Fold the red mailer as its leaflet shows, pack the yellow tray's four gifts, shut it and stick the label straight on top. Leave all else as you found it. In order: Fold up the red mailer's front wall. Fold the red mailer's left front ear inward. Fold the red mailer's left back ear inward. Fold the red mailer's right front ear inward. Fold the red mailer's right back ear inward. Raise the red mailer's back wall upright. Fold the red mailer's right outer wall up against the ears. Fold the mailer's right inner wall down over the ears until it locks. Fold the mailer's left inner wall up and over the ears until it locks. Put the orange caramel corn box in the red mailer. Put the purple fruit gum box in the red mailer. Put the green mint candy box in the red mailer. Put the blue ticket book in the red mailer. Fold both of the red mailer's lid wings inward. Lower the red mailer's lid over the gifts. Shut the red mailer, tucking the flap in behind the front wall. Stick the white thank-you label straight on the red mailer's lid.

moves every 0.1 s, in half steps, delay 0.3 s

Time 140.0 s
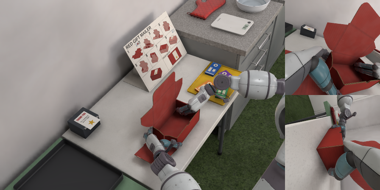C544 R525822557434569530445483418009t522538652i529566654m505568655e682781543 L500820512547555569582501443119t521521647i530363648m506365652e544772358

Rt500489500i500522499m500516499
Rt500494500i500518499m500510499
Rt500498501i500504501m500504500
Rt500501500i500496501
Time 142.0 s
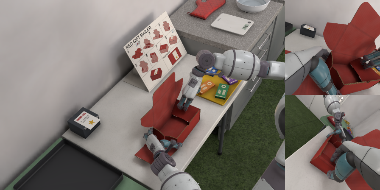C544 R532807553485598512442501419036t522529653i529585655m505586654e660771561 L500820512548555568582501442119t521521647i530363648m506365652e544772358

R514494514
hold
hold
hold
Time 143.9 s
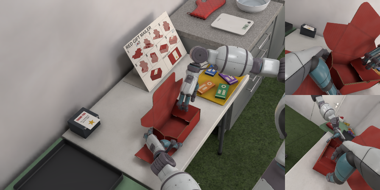C544 R532806551498600495442495419058t521519653i530597655m505597654e653769562 L500820512548555568582501442119t521521647i530363648m506365652e544772358

R498536498491500508500
R499534496493500507500
R498526498495502505500
R500522498496502503500t500502500i500498500m500498500
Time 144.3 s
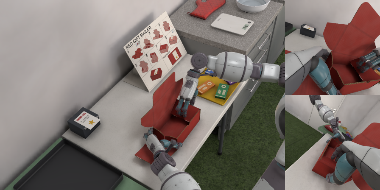C544 R531814549492599487443485419060t521518653i530598655m505599654e654773558 L500820512548555568582501442119t521521647i530363648m506365652e544772358

R500514498496500503500t500506500i500495500m500495500
hold
R500502500t500500501i500495500m500495500
R500502502t500499500i500495500m500495500
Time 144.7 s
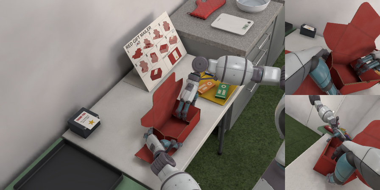C544 R531819548489598483443480421059t522519653i530598655m505598654e655775555 L500820512548555568582501442119t521521647i530363648m506365652e544772358

R503502506i500495500m500495500
R505502507i500495500m500495500
R505502507i500494500m500495500
R505502505t500507499i500496499m500498499
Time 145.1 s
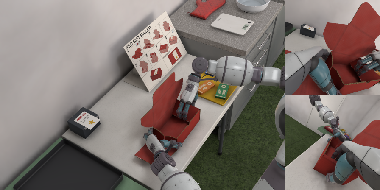C544 R531820548488598482443479420051t522520653i530592655m505592655e655775554 L500820512548555568582501442119t521521647i530363648m506365651e544772358

R503500506t500507500
R503500506t500508500i500497499m500498499
R505500505498500502500t500505500i500496500
R505500507494500503500t500505500i500495500m501497500
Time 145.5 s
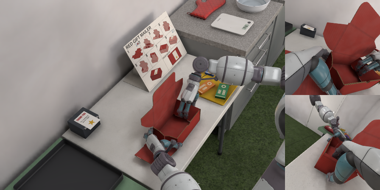C544 R532820550488598482443479421042t522525653i530587654m505588654e656775555 L501820512548555568582501442119t521521647i530363648m506365652e544772358

R506502509493500505500t500506499i500494499m501496500
R506502509493500505500t500507499i500493499m500496500
R505500507493500505500t500507499i500493499m500495500
R505500507493500505500t500506499i500493499m500496500
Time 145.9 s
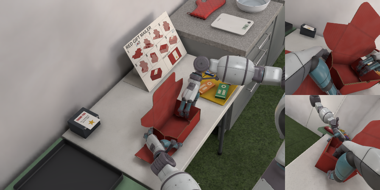C544 R532820551487597480443476421034t522530653i530584654m506585654e657775555 L501820512548555568582501442119t521521647i530363648m506365652e544772358

R505500507493500505500t500507499i500492498m500495499
R505502507493500505500t501507498i500492498m500495499
R505500507493500505500t501507499i500492498m500495499
R505502505493500505500t501507498i500492498m500496499
